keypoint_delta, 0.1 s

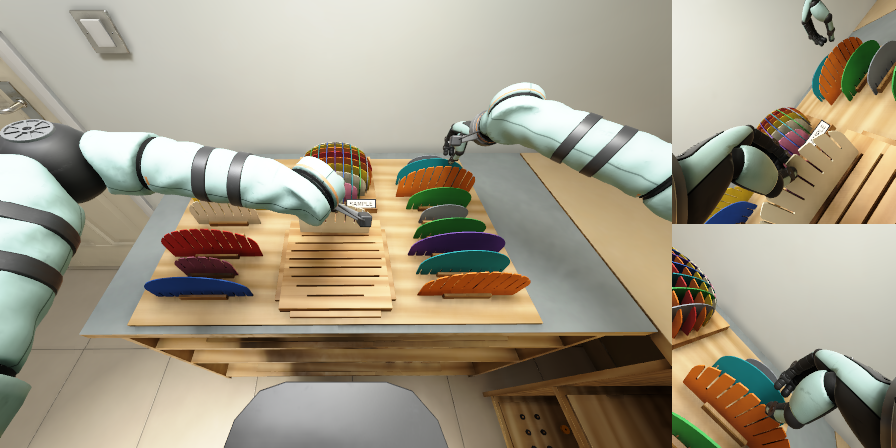R 278 364 504, 0 99 12, 0 -12 99, 16, tips 13 25 104, 18 54 105, 4 54 105. L -2 389 353, 2 99 15, -17 15 -98, 0, tips 15 -37 101, 18 -47 104, 4 -45 101. Base. Head 0 45. Camera 1370, 0 78 62, 100 0 0

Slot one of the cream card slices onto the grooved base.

R500500500500501495500500504t500500500i500500500m500501500 L500502500t501486492i499509496m500505497 B500500500 E500500
